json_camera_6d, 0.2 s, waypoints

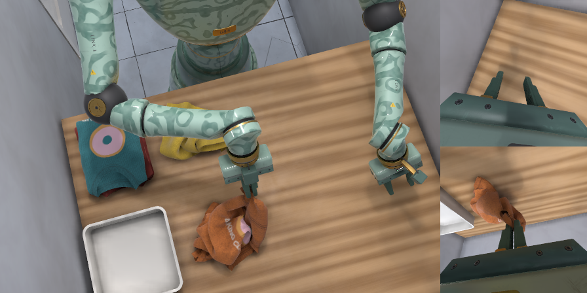R 72 105 1111, 16 69 70, 96 -27 5, 5. L 456 98 1200, 39 58 71, -89 43 13, 44. Base. Camera 1302, -1 -25 -97
{"right": {"position": [0.072, 0.105, 1.111], "rotation": [-0.220, -0.670, 0.709, 0.962, -0.268, 0.045], "gripper": 0.005}, "left": {"position": [0.456, 0.098, 1.200], "rotation": [0.232, 0.686, -0.690, -0.891, 0.434, 0.132], "gripper": 0.044}, "base": [0.000, 0.000, 0.000]}

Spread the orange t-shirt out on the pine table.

{"right": {"position": [0.076, 0.064, 0.982], "rotation": [-0.221, -0.646, 0.731, 0.956, -0.291, 0.032], "gripper": 0.003}, "left": {"position": [0.455, 0.097, 1.199], "rotation": [0.227, 0.688, -0.690, -0.892, 0.431, 0.137], "gripper": 0.044}, "base": [0.000, 0.000, 0.000]}
